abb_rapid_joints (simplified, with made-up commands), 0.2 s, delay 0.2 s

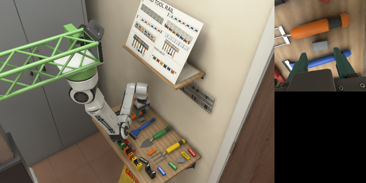R joints -145 -20 102 98 21 -102 -41, 748 133 79, 0 0 -100, 100 -5 0, 60. Torso joints 594. Base. Camera 54 -841 1375, 41 61 -68, 83 -56 0
MoveAbsJ [-144.6,-20.5,102.3,98.0,20.6,-101.9,-41.4], v10, fine, tool0;
g_MoveTo 59.9;
Set_torso [594.5];
Set_base [0.0,0.0,0.0];

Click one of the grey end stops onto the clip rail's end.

MoveAbsJ [-144.2,-20.0,99.9,91.6,19.4,-94.9,-41.8], v150, fine, tool0;
Set_base [0.1,0.0,0.0];
